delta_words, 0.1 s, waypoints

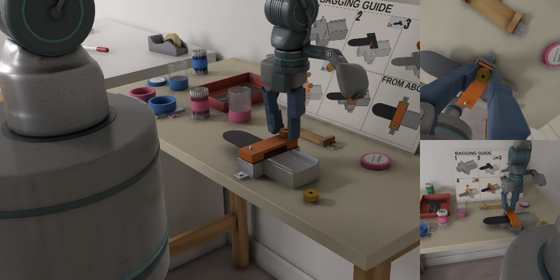R 138 451 1048, 0 100 0, 75 0 -66, 26. Camera 514, -2 40 92, 100 6 0

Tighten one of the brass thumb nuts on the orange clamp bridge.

R left 1 tipaway 0 open 6
